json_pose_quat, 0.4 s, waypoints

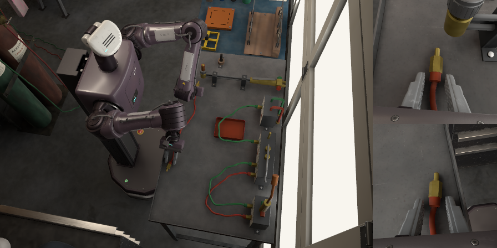R 301 -197 16, -4 -61 -80, -100 6 0, 31. L 350 235 16, 5 60 -80, 100 -7 1, 29. Base. Camera 581 -697 1493, -15 43 -89, 98 19 -7
{"right": {"position": [0.301, -0.197, 0.016], "rotation": [0.233, 0.648, -0.691, 0.220], "gripper": 0.031}, "left": {"position": [0.350, 0.235, 0.016], "rotation": [0.216, -0.691, -0.648, -0.236], "gripper": 0.029}, "base": [0.000, 0.000, 0.000]}

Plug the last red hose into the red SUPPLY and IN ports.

{"right": {"position": [0.301, -0.197, 0.015], "gripper": 0.001}, "left": {"position": [0.350, 0.235, 0.015], "rotation": [0.215, -0.694, -0.646, -0.234], "gripper": 0.000}}
